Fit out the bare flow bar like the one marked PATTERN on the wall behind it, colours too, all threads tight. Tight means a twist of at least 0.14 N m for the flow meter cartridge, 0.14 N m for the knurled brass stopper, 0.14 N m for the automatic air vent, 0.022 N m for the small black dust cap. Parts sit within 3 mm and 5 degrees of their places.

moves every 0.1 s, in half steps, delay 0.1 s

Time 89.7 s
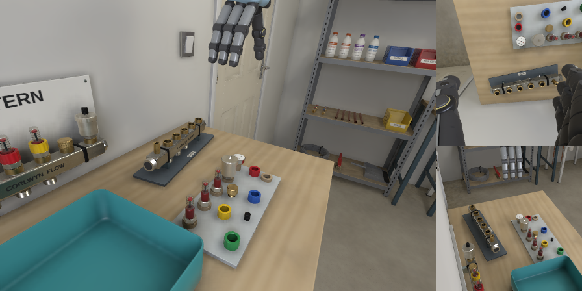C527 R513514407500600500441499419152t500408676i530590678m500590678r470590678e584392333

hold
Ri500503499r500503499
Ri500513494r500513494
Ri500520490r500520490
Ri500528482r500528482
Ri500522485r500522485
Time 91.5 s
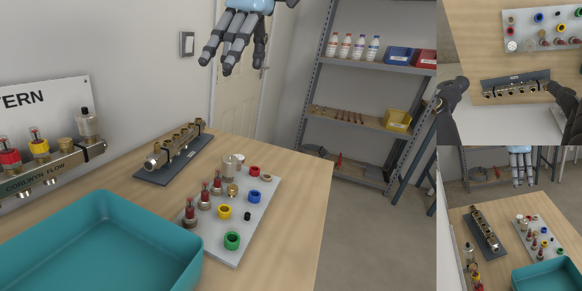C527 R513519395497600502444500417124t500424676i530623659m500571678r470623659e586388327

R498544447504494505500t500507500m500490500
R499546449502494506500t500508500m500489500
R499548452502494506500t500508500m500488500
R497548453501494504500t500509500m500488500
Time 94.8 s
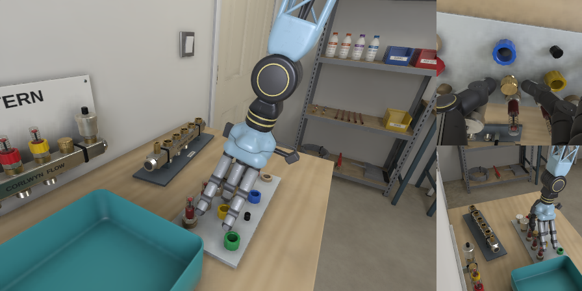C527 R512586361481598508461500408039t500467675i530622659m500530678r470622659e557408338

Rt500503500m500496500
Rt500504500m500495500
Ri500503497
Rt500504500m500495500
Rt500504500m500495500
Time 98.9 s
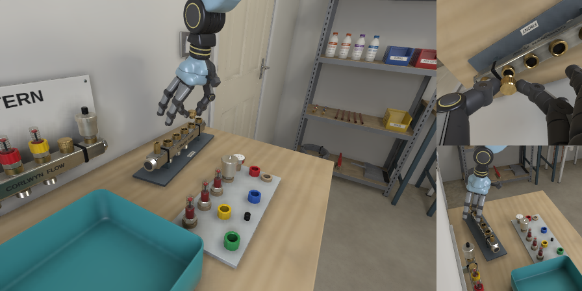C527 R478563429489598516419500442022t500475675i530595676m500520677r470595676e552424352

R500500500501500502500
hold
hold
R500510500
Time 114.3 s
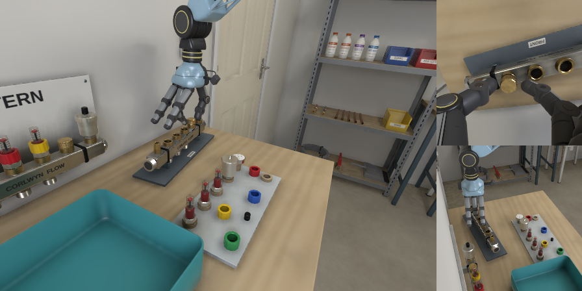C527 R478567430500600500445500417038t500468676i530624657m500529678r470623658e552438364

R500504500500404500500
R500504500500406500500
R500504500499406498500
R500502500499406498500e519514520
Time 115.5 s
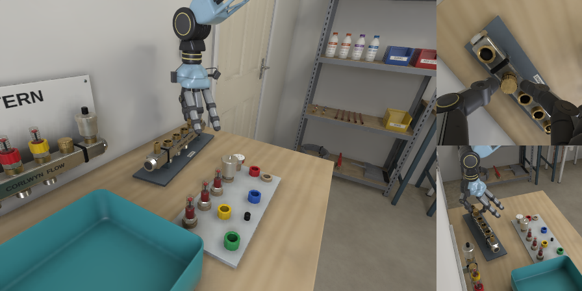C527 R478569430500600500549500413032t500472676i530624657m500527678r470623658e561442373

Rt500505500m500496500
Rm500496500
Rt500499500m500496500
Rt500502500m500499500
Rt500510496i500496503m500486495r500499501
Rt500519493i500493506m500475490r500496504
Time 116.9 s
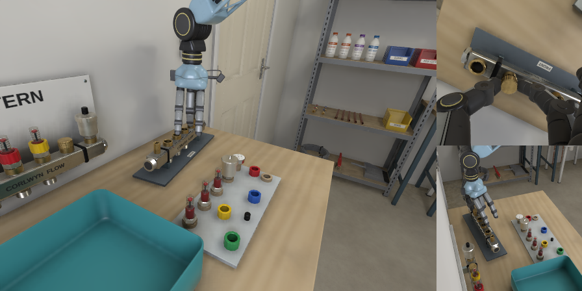C527 R478569430500600500495500400021t500477675i530607670m500521677r470606671e557440369

R502498499500600500500i500491504
R503498497500602500500i500493503r500497501
R502498496500602500500i500495502r500498501
R502498496500600500500r500498501
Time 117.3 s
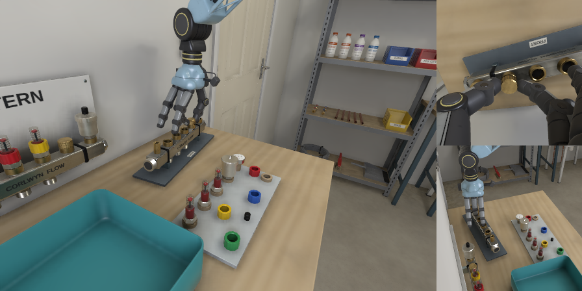C527 R478569430500600500431500427021t500477675i530597675m500521677r470602673e551439364

R502498496500600500500r500496502
R500498497500602500500
R500498497500602500500
R499498496500600500500
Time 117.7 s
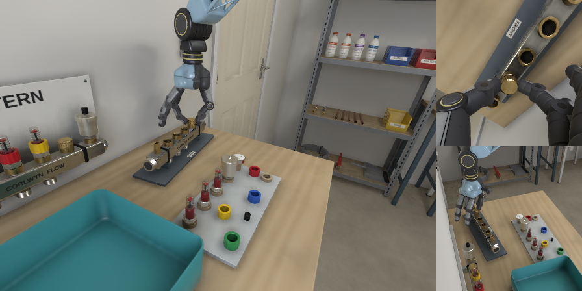C527 R478569430500600500400500491021t500477675i530595676m500521677r470599675e545439359

R499498496502600499500r500498501
R499498496502602499500
R499498496500600500500e466504466
R497498497501598502500
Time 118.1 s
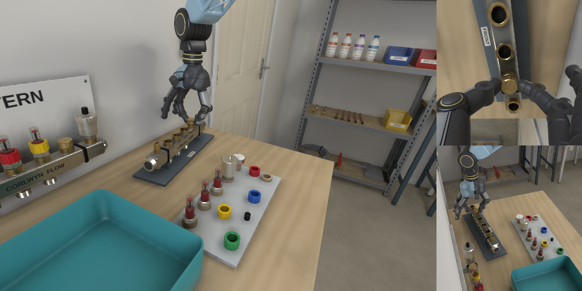C527 R478569430500600500420500560021t500477675i530595676m500521677r470597676e539439353

R497498497501598502500
R497496497500596500500
R496496498500596500500
R496496498500596500500
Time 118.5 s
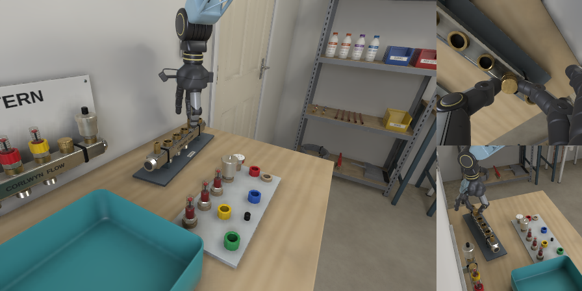C527 R478569430500600500477500597021t500477675i530595676m500521677r470597676e533440347

R497496500501596502500
R497496500501596502500
R497496500500596500500
R497496500500598500500
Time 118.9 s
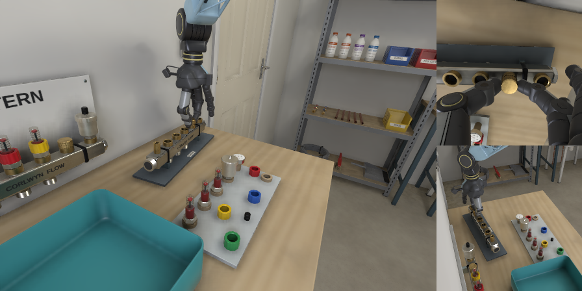C527 R478569430500600500544500590021t500477675i530595676m500521677r470597676e528443342

R497496500501596502500
R498496501503596500500
R498496501500596500500e473522473
R498496501500594500500
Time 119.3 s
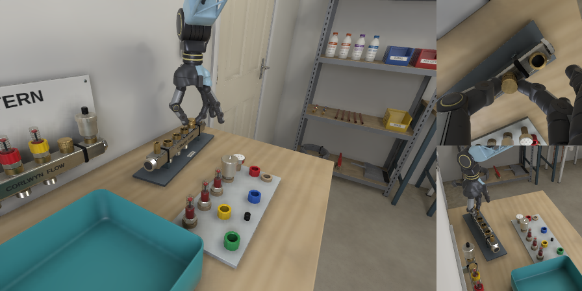C527 R478569430500600500592500540021t500477675i530595676m500521677r470597676e523446338

R498496501501592502500
R500496503501592502500
R500496503500592500500
R501496502500574500500t500512496m500482493e477526478
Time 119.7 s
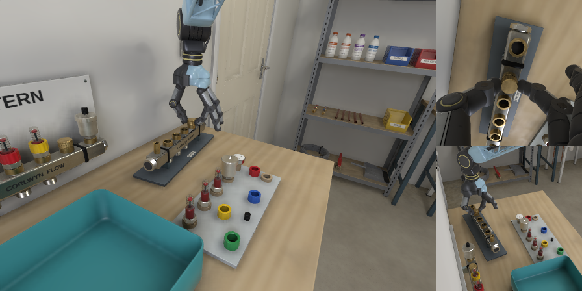C527 R478569430499600500596500474021t500477675i530595676m500521677r470597676e518450333

R501496502502540499500t500501500m500498500
Rt500499500m500501500
R501496502500500500500
Rt500499499m500500499
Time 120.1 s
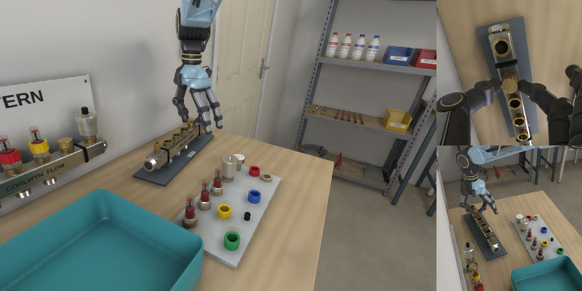C527 R478569430500600500582500442024t500476676i530595676m500523678r470597676e515454330

hold
Rt500496500m500503500
Rt500493500i500514493m500506500r500513492
Rt500494500i500517491r500520488
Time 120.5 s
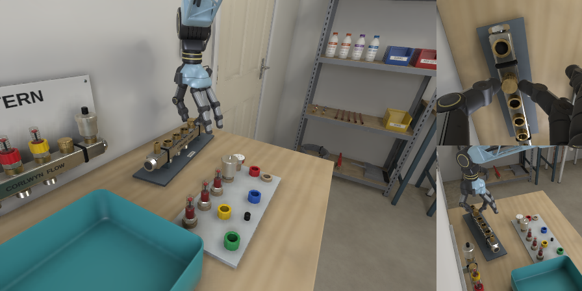C527 R478569430500600500582500443029t500473675i530595676m500525678r470597676e515454330

Rt500497500i500520488m500503500r500520487
Ri500517488r500515489
Ri500513490r500509492
Ri500509493r500507494
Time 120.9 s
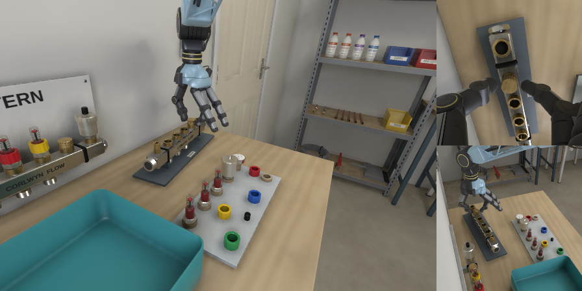C527 R478569430500600500582500443037t500469676i530618662m500529678r470619662e515454330

hold
hold
R502500499500464500500e521476519
R500498500500426500500
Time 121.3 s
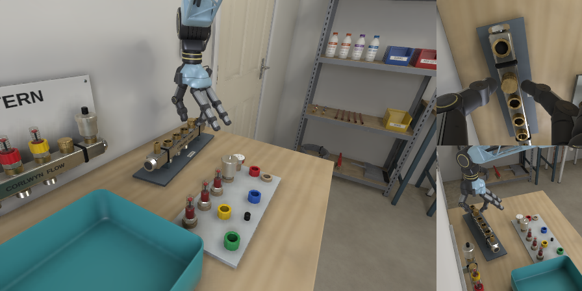C527 R478569430500600500583500444037t500469676i530625657m500529678r470625657e515454330

R501494502500408500500
R500496500500408500500
R499496498500408500500
R500496500499408498500
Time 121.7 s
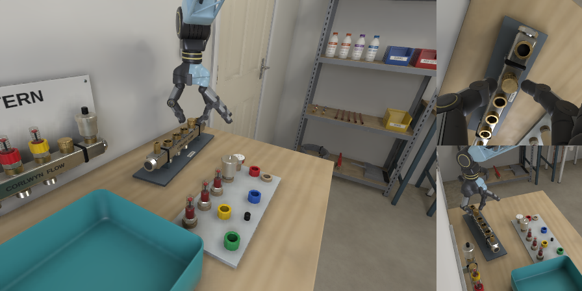C527 R478568430500600500600500507037t500469676i530625657m500529678r470625657e521448335

R500496500499406498500
R500498500500404500500
R502498499500404500500
R502498499498406501500
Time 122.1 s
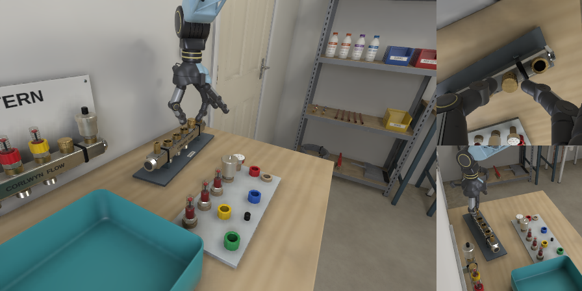C527 R478568430500600500573500569037t500469676i530625657m500529678r470625657e526444340

R498498501498406501500
R500500500499406498500
R500500500500406500500
R500500500500406500500
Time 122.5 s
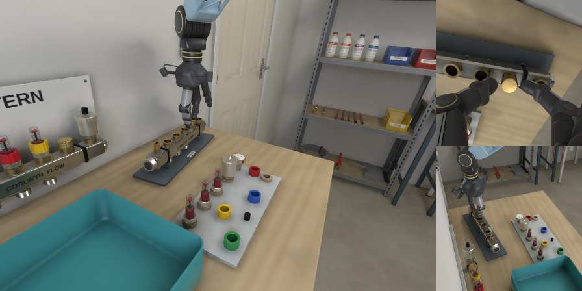C527 R478568430500600500512500599037t500469676i530625657m500529678r470625657e531441345

R503500500500404500500
R502500499499402498500
R500500500499402498500e523494522
R500500500500402500500
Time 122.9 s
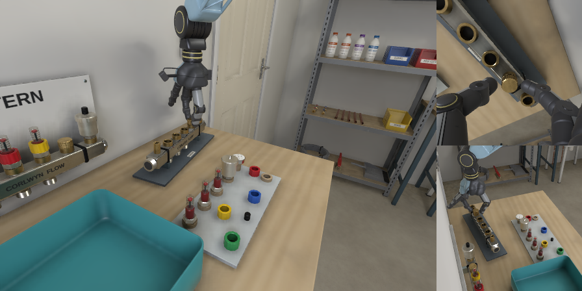C527 R478568430500600500445500584037t500469676i530625657m500529678r470625657e537439350

R500500500500400500500i500502498
R499500498500400500500i500502498
R500500500499400498500i500500499
R501500502499402498500i500501499
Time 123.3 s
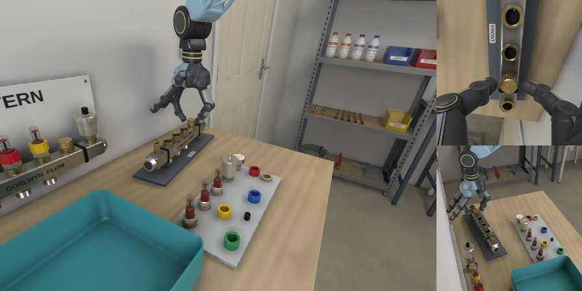C527 R478568430500600501404500526037t500469676i530624658m500529678r470624658e543438355

R498500501500402500500r500501499
R500500500498402501500i500503497
R502500499499400498500i500503497
R501500502499400498500
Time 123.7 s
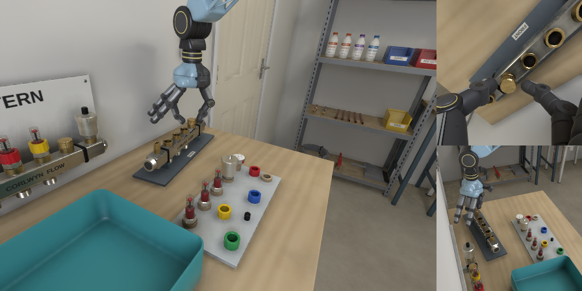C527 R478568430500600500410500456037t500469676i530622659m500529678r470624657e549438361

R499502498500400500500i500504496
R500502500500402500500
R502504499500402500500
R500504500499404498500
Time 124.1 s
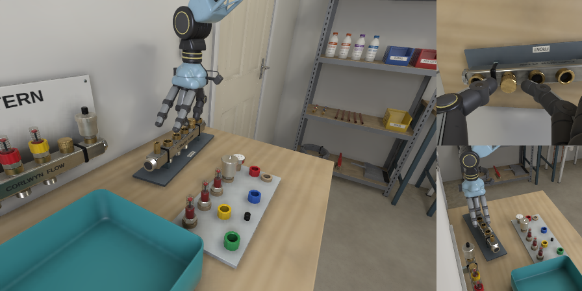C527 R478568430500600500462500407037t500469676i530622659m500529678r470625657e555439367

R499504498499406498500
R498502501498406501500
R500504500498408501500
R502502499500436500500
